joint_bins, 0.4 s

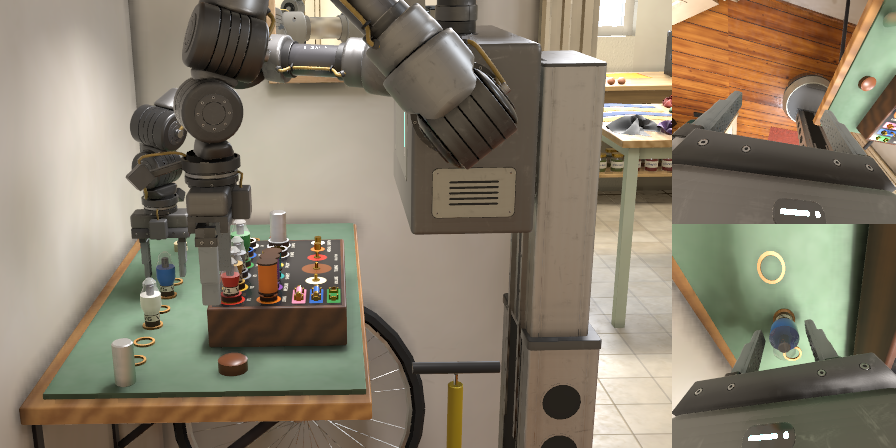R joints 96 26 -124 84 -59 9 -121, 576 -263 64, 0 0 -100, -100 0 0, 57. L joints 141 -14 137 134 37 18 162, 389 358 273, 0 0 -100, 0 -100 0, 110. Torso joints 802. Base. Camera 247 1381 644, 0 -96 -29, -100 1 -2

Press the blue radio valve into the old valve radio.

127 127 128 126 128 129 127 59 128 128 128 127 128 128 129 255 128 128 128 128
